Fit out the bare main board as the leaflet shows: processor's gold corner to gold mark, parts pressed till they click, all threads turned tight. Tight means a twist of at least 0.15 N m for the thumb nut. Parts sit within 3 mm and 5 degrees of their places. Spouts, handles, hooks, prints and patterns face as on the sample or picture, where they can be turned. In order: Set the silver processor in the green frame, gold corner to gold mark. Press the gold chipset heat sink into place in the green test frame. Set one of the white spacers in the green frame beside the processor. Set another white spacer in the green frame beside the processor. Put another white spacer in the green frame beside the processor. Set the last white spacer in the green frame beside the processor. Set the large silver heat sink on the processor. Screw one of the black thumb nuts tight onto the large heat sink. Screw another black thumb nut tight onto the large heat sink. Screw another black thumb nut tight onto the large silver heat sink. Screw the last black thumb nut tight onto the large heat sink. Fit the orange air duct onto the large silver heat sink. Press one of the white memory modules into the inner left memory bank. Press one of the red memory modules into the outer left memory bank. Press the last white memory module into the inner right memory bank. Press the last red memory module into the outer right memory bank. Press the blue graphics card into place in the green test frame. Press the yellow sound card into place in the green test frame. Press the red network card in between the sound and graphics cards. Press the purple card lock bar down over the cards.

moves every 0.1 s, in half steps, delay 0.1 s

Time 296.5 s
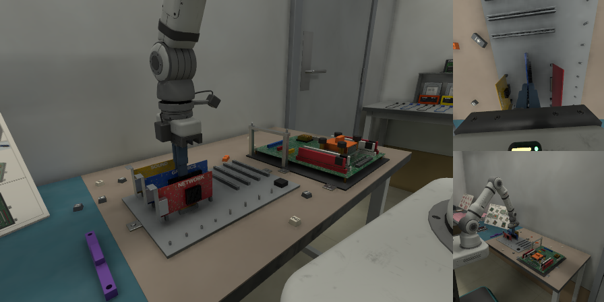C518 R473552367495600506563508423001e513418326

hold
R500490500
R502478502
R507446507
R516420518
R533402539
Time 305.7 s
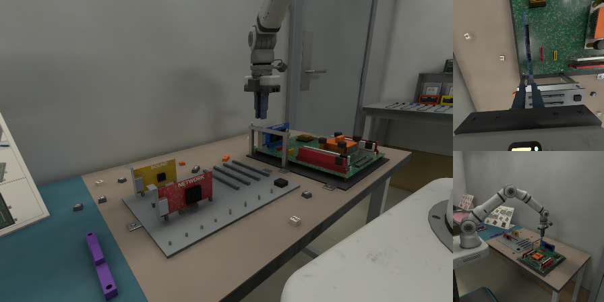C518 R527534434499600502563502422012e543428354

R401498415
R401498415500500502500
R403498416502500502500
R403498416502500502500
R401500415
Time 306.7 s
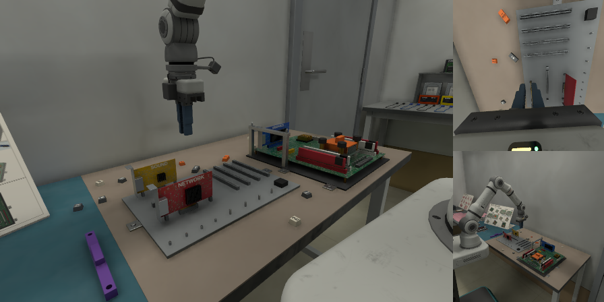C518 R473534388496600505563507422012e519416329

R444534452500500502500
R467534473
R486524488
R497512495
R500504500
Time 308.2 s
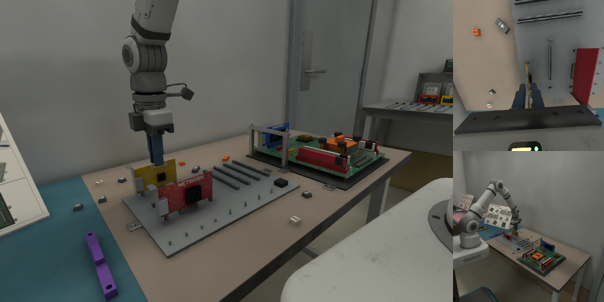C518 R457549375495600506563507423012e508423328

R500514500
hold
R500502500
R500500500500500500488
hold
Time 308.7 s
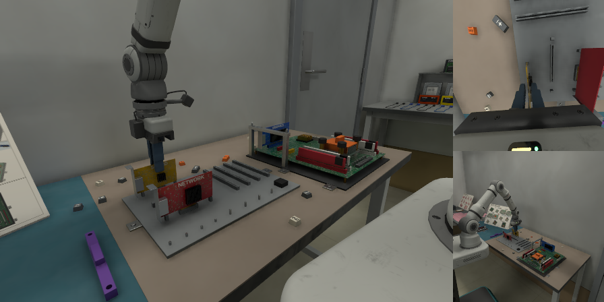C518 R457552375495600506563507423012e506425330

hold
hold
hold
hold
R500492500
R500480500
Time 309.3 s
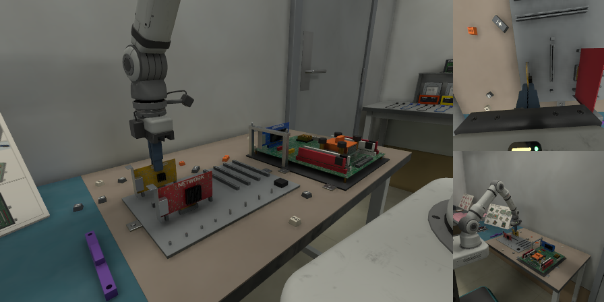C518 R457552375496600506563507423001e506425330

R506454503
R513430508
R536412519
R558404532
R580414546498500500500
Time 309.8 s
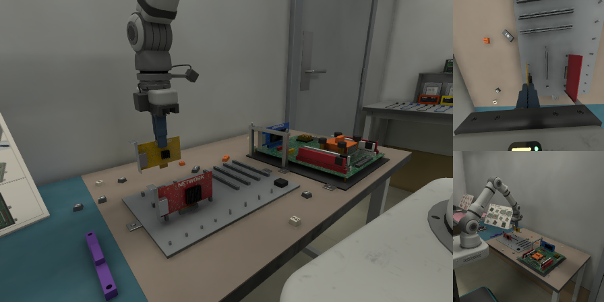C518 R460538377495600506563508423001e513418326

R597432554
R605460557498500498500
R609482558498500498500
R609496560498500498500
R609500560498500498500
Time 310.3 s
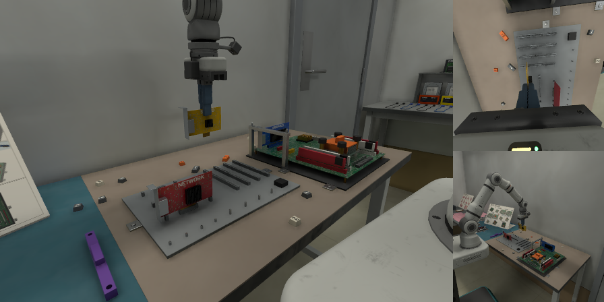C518 R489523392496600504563506423001e530409326

R607500559498500498500
R607500559498500498500
R609500560
R609500558498500498500
R607500559
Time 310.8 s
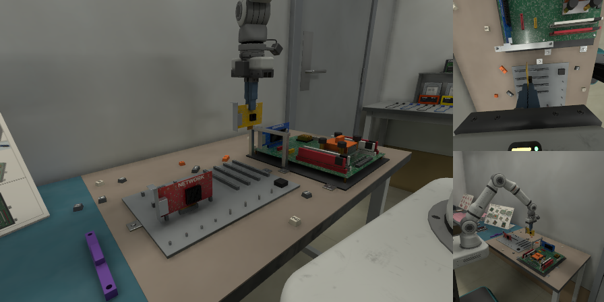C518 R519523408497600503563504423001e542411334

R607502559498500498500
R603502557
R596502552
R577510541500500498500
R554524530
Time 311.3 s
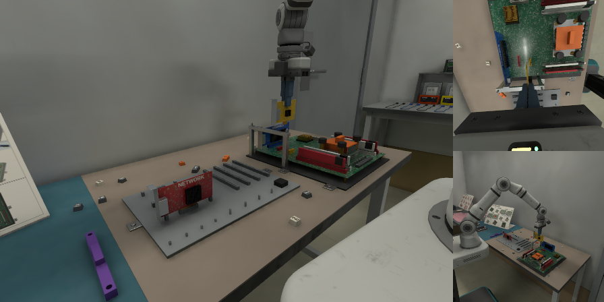C518 R546524423498600501563502423001e554416344

R528548516
R511566506
R502572500
R500566500
R498544500
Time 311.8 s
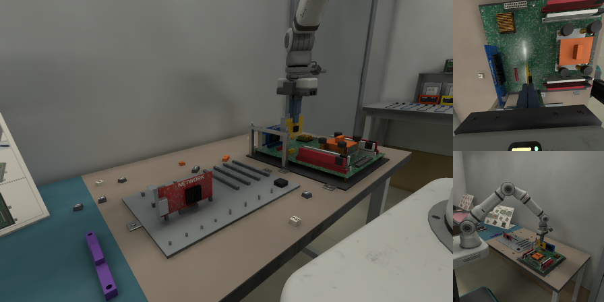C518 R552537427499600501563502423001e557423352

R498520498
R500506498
hold
hold
hold
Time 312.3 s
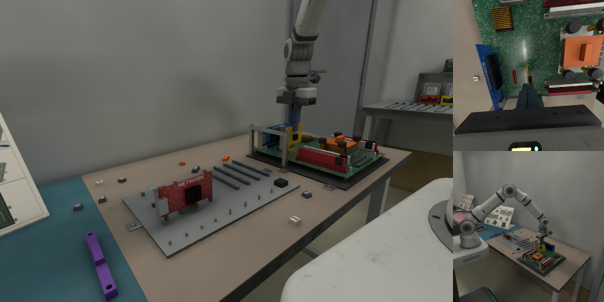C518 R552544427499600501563502423001e557426355

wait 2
R498500500
R497500495498500498500
R493502493
R493502493
R497502495500502500500
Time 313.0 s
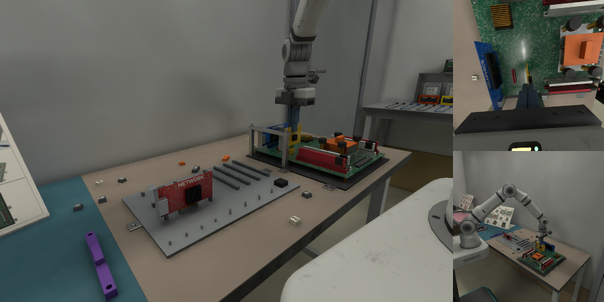C518 R550544426500600501564500423001e556426355

R500504500
R500506500
R500508500
R500508500
R500508500
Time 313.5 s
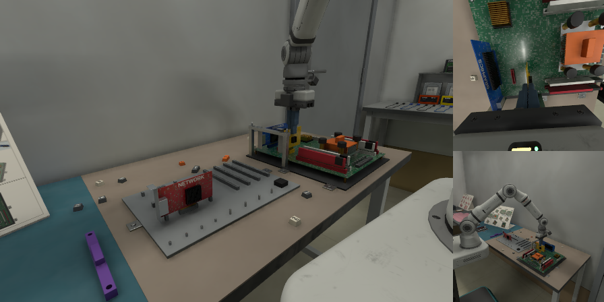C518 R550546425500600501563500422001e556427355

R500508500
R500506500
R500504500
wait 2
R500506500
R500512500
R500516500
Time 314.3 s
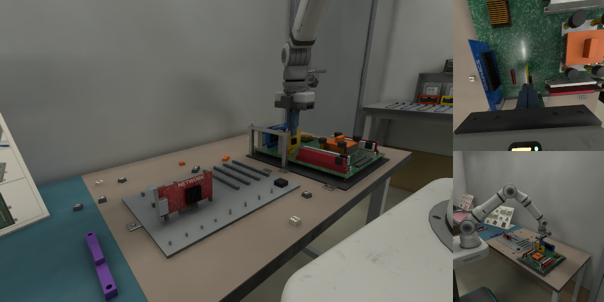C518 R550547425500600501563501422001e556427356

R500520500
R500526500
R500530500
R500536500
R500540500
